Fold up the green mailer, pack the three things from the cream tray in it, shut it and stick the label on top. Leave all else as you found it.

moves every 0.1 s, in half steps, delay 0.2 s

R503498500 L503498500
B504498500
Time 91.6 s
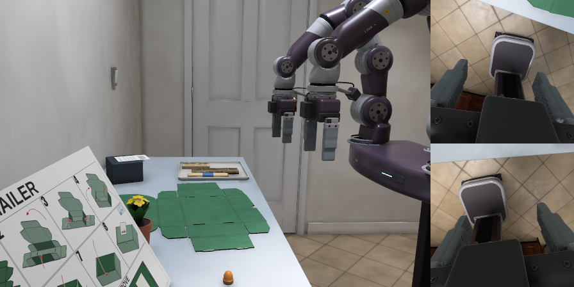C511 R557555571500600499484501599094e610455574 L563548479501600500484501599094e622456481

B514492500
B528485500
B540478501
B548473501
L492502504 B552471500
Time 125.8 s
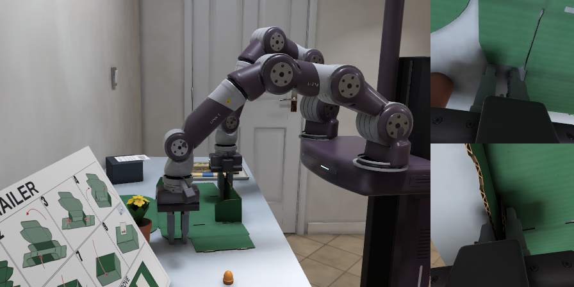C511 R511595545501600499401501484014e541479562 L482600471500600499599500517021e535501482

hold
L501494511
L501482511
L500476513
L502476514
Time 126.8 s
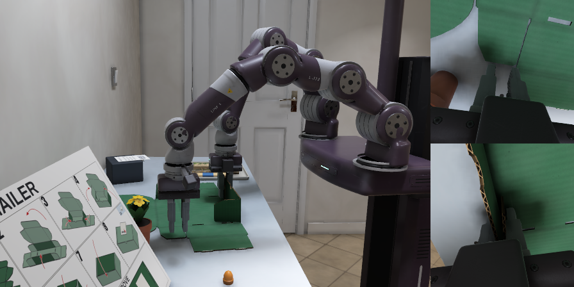C511 R511595545501600499401500484014e541479562 L481593474500600499598500518020e537495484

L493480528500500510500
L491482547501500511500
L489484565500500513500
L487494574501500508500
L487508574
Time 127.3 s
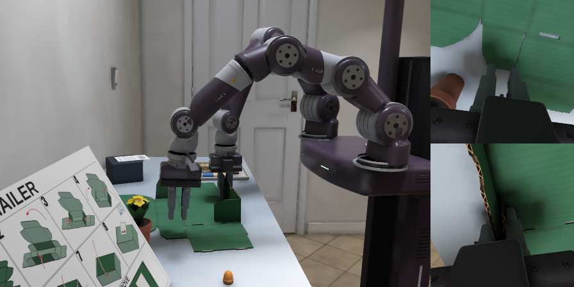C511 R511595545501600499401501484014e541479562 L479587484490599498598510518020e540489490

L487530567
L488546557502502501500
L493548538
L495538522503500500500
L498520509
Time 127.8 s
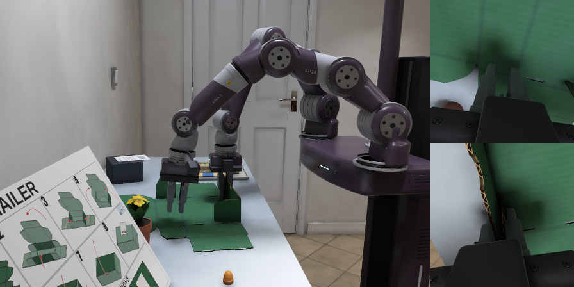C511 R511595545501600499401500484014e541479562 L477594499489599499598511517020e537495498

hold
hold
hold
hold
hold
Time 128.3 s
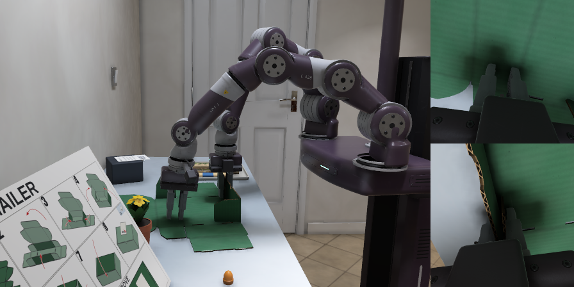C511 R511595545501600499401500484014e541479562 L476597501489599500598511518020e536496499

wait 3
L500498500500500500540
L502498501500500500540
L500500500500500500540
L500500500500500500520
hold
L500500500
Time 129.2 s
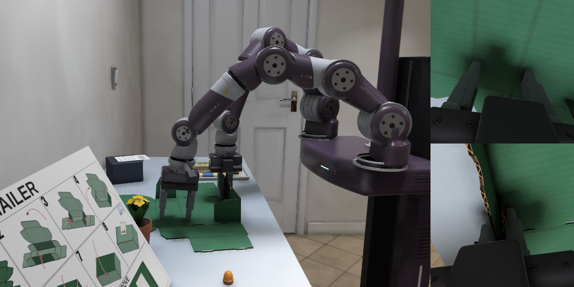C511 R511595545501600499401500484014e541479562 L477597501489599500598511518081e536496499

R502520501502502501500 L502500491
R502520501502506501500 L502496476498498499500
R502520501503512500500 L501492460498498496500
R503520503503516500500 L503490448498496496500
R503518503502514501500 L502494456
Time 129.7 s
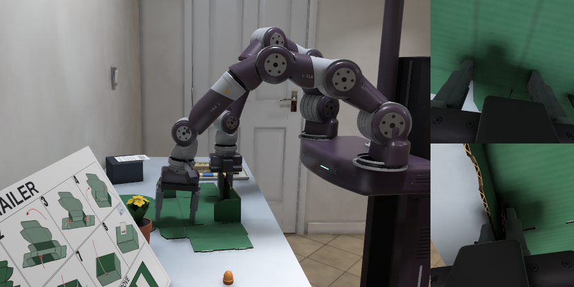C511 R511595545501600499401500488014e541480562 L477596497490599499598510518080e537496496

R503516503502508501500 L502496476
R502516501 L502498494498500499500
hold
hold
R500516503503496500500 L503500477501500496460
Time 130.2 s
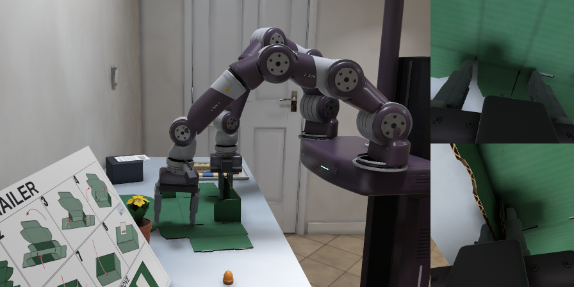C511 R511596545501600499400500494014e541480562 L478595491491600498598509519080e537495494

R499516502503490500500 L508498452502502491460
R499516502502486501500 L510496439502504491460
R499516502502484501500 L512496440502502491480
R499516502503486503500 L512500443502502491500
R499516502504490501500 L510506446501502493500
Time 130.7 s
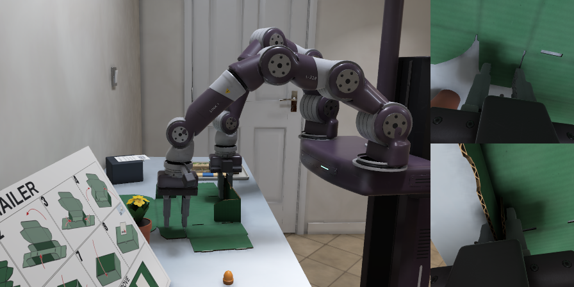C511 R511596545501600499401501486014e541480562 L479595480497600500598503518020e536496487

L508518455
R499514502502494501500 L506526464
L503526480
L502522494
hold
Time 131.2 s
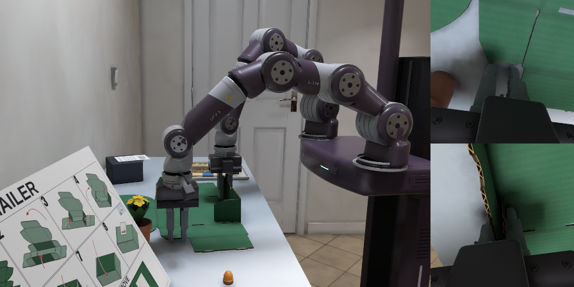C511 R510596545501600499402501482014e541480562 L481600469500600500599500517020e535501481

hold
R502514501
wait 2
R502516501
R502520501
hold
R502522501
hold
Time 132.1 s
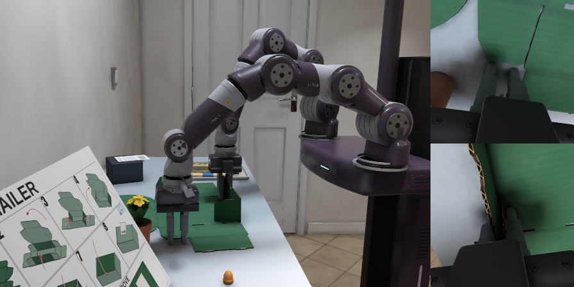C511 R510596545500600499402500482014e541480562 L481600469500600500599500517020e535501481

hold
L502506504501496498500
R502524501 L504504508501494498500
L502504517
L500504523
L498504519
hold
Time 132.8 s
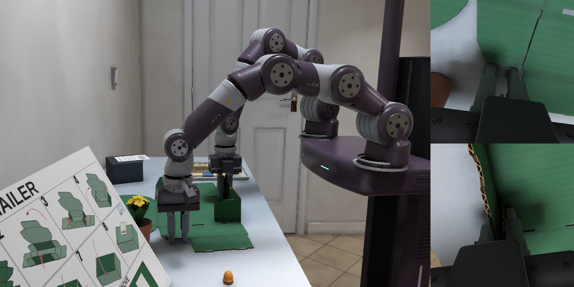C511 R510596545500600499402500482014e541480562 L482600471501600499598500519020e535501482

R502522501
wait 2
L500494510
R502524501 L500486510
L500478510
L500476513
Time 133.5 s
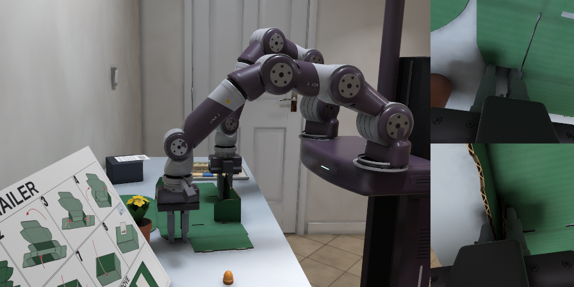C511 R510596545501600499402500482014e541480562 L481599471501600499598500519020e535500482

L499476514
L497478516502500501500
L498478519
L498480522502500504500
L497482526502498507500
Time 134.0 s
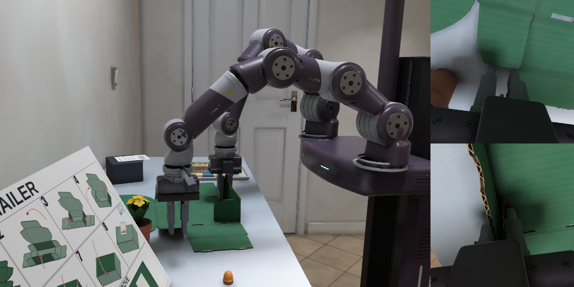C511 R510596545501600499402500482014e541480562 L481593472500600499598500519020e537496483

L495484532501498508500
R502524501 L492484542501500511500
L491484547500500513500
L494488533500500510500
hold
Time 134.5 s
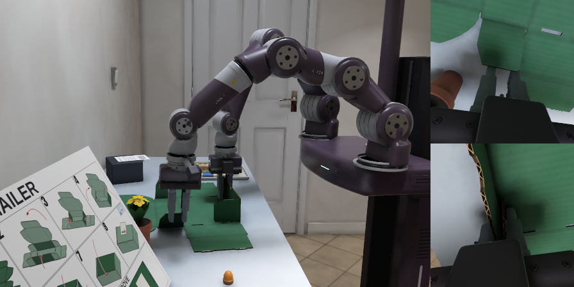C511 R510596545500600499402500482014e541480562 L480588479492600499598508519020e540490488

hold
hold
hold
L490498528
L483498556500500503500
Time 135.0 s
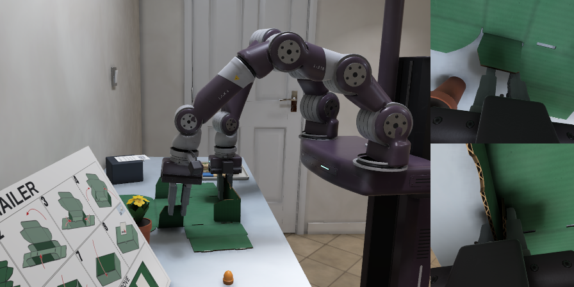C511 R510597545500600499402500482014e541480562 L480587482489599499597511519020e541489489

L482508570
L485522567502500501500
L487540554503500500500
L490552541
L494544526
